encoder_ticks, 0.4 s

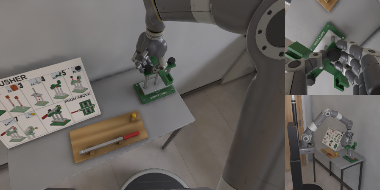R joints 10 34 24 94 -34 65 -55, 633 86 225, 0 0 -100, 54 84 0, 28, tips 0 -24 175, 30 17 176, 0 27 179, -30 17 176. Torso joints 787. Base. Camera 169 170 804, 49 -8 -87, -4 -100 7
2157,2435,2326,3117,1664,2790,1426,28,0,-24,175,30,17,176,0,27,179,-30,17,176,787,0,0,2048

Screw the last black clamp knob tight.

2077,2419,2219,3120,1743,2773,1947,13,0,-21,174,30,20,177,0,20,177,-30,20,177,787,0,0,2048
